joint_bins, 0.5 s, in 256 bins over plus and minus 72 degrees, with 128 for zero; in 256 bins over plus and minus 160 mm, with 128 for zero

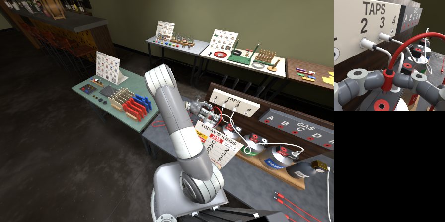R joints -21 49 -28 114 -84 85 -150, 456 -284 1048, -31 -94 -15, -95 30 11, 10, tips 0 -19 158, 30 94 177, 0 14 160, -30 94 177. Torso joints 804. Base. Camera 15 142 1669, 62 -12 -77, -19 -98 0

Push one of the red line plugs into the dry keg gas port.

129 131 131 129 128 123 134 0 128 128 128 128 128 128 128 128 128 128 128 128 128 128 128 128
